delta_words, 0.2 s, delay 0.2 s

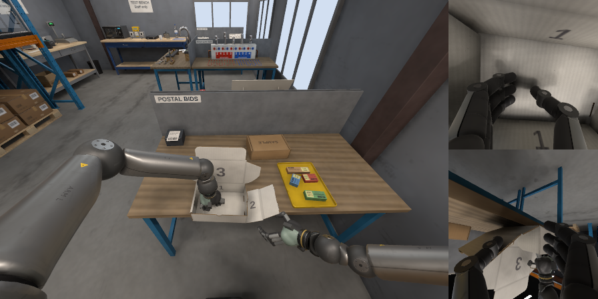R 191 694 303, -57 57 59, -61 18 -77, 70, tips 0 -45 145, 23 43 146, 0 43 146, -23 43 146. L -57 720 408, 3 98 19, 100 -3 0, 23, tips 0 21 145, 23 -21 146, 0 -20 146, -23 -21 147. Base. Camera 747, 0 66 75, 100 0 0

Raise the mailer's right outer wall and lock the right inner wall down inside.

R left 9 up 28 away 6 tipnear 1 ccw 13 tipright 12 close 1t500502500i500499500m500499500r500499500 L left 2 down 13 near 1 tipaway 1 tipright 1 open 1t500500500i500500500m500500500r500484505 B500500500
